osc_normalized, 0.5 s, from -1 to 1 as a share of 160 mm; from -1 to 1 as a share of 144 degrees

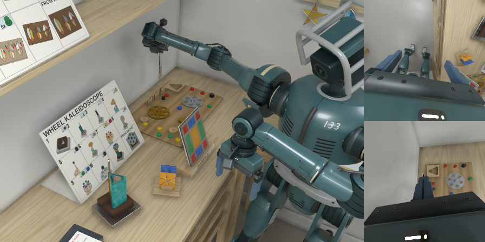R -33 -847 276, -60 -34 -72, -49 87 0, 1. L 415 -32 341, 0 0 -100, 0 -100 0, 110. Base. Camera 1119 415 1145, -58 -55 -60, -72 69 6

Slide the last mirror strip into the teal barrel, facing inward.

[0.611, 0.486, 0.089, 0.011, -0.009, 0.197, 0.99, 0.000, 0.000, 0.000, 0.000, 0.000, 0.000, -1.00, 0.000, 0.000, 0.000]
